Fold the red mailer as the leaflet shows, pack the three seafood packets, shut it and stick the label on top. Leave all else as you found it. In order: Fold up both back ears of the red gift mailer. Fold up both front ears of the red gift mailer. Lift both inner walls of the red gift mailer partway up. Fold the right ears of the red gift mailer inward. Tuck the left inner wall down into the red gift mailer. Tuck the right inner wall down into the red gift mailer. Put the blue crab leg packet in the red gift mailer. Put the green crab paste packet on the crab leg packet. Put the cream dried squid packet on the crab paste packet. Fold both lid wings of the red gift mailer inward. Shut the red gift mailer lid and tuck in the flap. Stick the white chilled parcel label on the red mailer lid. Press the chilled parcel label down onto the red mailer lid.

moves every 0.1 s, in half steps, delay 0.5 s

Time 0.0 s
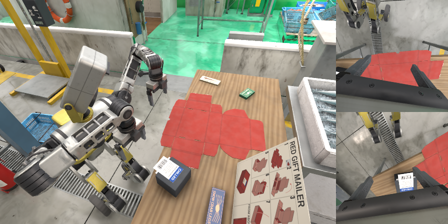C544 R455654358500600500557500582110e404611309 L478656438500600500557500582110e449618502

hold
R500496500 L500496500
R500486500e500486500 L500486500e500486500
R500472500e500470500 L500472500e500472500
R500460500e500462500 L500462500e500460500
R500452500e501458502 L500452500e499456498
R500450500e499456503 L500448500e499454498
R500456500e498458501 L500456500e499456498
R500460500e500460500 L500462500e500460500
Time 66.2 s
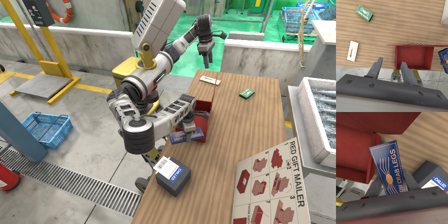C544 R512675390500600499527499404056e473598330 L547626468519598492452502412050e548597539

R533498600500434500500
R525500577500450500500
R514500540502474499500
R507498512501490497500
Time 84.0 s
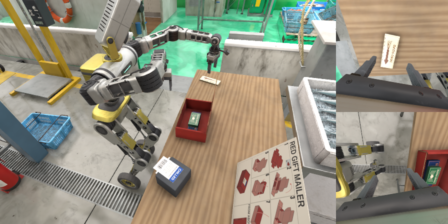C544 R482662467500600500600500491081e476596396 L569676536499600499442499419084e501615560

L498526501
L496570505500498500500
L494604506
L494612506500498500500
L496588502
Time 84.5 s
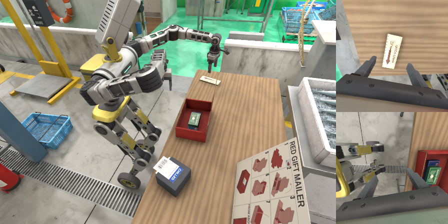C544 R482662467500600500600500491081e476596396 L569676537500600500443500418084e501614559

L498548501
L500516500
hold
hold
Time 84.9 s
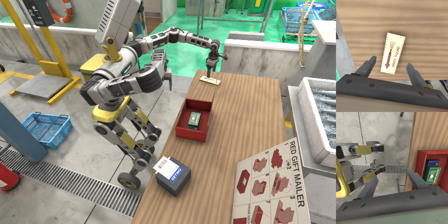C544 R482662467500600500600500491081e476596396 L568689538500600500444500417084e501620559

L500500500500500500497
hold
L500500500500500500497
hold
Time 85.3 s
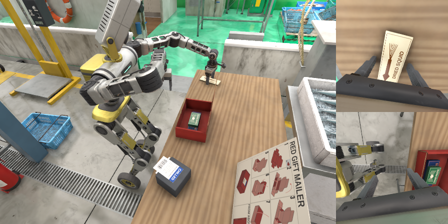C544 R482662467500600500600500491081e476596396 L568702538500600500444500417084e502625558

L500498500500500500497
hold
L500500500500500500497
hold
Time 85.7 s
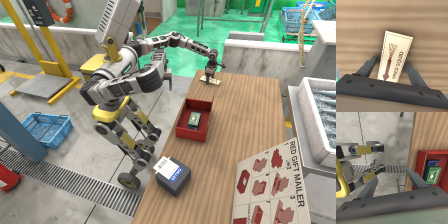C544 R482662467500600500600500491081e476596396 L568702538500600500444500417081e502625558

L500500500500500500497
L500500500
L500500500500500500497
hold
